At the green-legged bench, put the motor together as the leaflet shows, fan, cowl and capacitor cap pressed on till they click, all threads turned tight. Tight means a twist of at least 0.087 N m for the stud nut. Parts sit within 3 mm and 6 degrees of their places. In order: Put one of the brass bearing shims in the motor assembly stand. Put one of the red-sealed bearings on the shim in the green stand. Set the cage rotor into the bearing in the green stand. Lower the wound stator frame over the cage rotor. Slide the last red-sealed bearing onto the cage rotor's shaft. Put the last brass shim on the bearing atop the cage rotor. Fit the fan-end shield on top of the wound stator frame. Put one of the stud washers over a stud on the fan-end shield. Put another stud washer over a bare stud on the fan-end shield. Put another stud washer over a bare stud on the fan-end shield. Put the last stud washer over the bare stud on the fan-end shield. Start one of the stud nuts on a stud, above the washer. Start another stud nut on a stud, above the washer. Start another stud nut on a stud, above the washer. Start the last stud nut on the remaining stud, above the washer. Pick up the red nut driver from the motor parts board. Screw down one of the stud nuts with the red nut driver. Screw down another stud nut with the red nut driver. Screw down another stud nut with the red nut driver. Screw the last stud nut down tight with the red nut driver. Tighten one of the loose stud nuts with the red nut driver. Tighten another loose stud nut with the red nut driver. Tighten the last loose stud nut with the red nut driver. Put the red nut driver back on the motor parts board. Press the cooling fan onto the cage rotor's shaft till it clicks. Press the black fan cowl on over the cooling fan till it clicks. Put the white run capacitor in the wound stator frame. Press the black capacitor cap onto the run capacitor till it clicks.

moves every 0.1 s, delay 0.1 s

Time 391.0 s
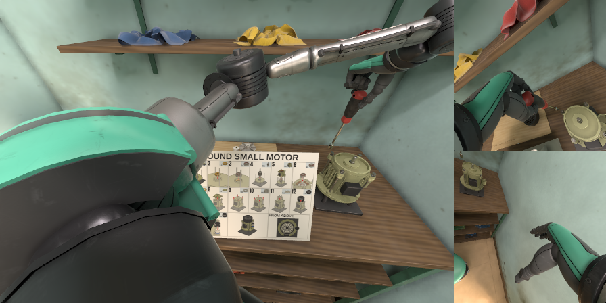C539 R609524184500600500576500565096t515488623i521606624m504606625r487607622l472604602e565536116 L599542364505598517499517401014t515474624i516434625m507455563r490457556l478458551e513522338 E557539

L509498493501500499500
L506499496
hold
hold
L499499500
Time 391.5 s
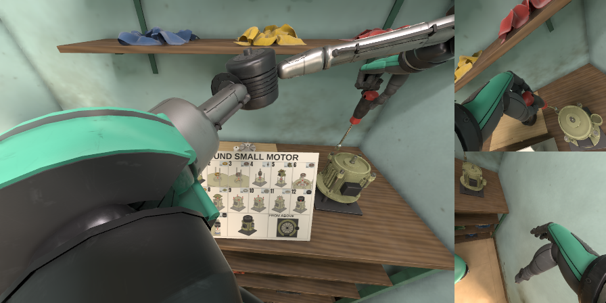C539 R609524184500600500576500565096t515488623i521606624m504606625r487607622l472604602e565536116 L603542361506598517500518402014t515474624i516434625m507455563r490457556l478458551e517521335 E557539

hold
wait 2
Le498493500
L500500500500500501500e497484498
Le496479497
Le495478496
